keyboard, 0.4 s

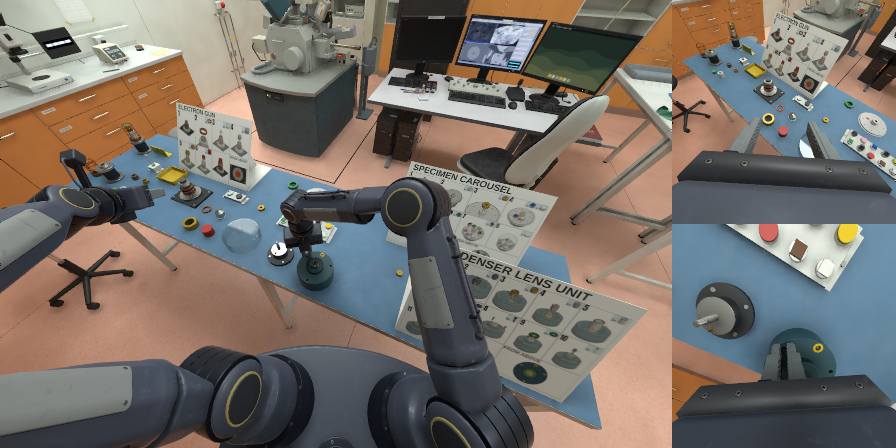R -97 656 416, 1 100 0, 99 -1 16, 9. L -473 396 417, -20 58 79, 97 0 24, 66. Base. Camera 727, 0 77 64, 100 0 0

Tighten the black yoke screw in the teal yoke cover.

R> f1 e37 x8
